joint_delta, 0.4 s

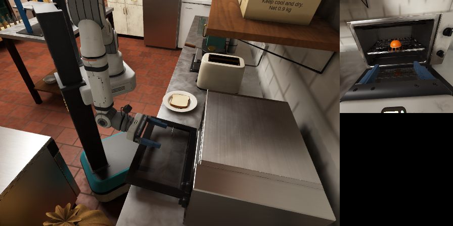R joints 112 50 124 113 77 4, 60 -530 956, 68 -70 -19, -72 -70 1, 96. Torso joints 567. Camera -214 -952 1525, 44 60 -67, 83 -55 5

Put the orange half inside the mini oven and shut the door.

R631569510380543426500
